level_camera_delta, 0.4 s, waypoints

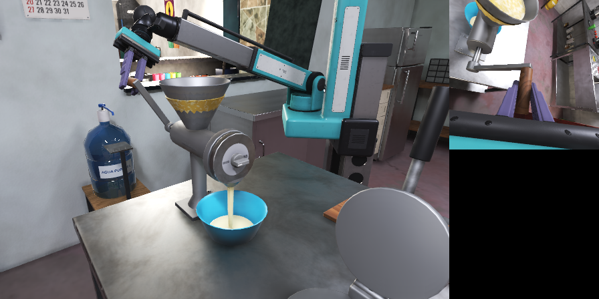R -267 122 805, -5 71 -71, -67 -55 -50, 26. Camera 445, 0 36 93, 100 1 0

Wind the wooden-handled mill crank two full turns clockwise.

R444586459499500501490
